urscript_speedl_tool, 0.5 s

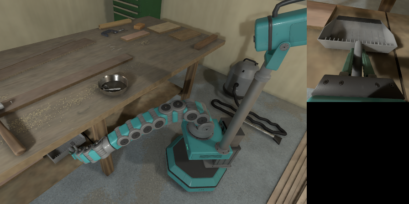R -499 1088 687, -64 60 49, 61 0 79, 22. Camera 1363, 4 66 75, 100 -6 0

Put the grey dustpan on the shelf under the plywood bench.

speedl(in_tool([-0.001, 0.001, 0.001, -0.01, 0.00, -0.01]), a=5)
rq_move(77)
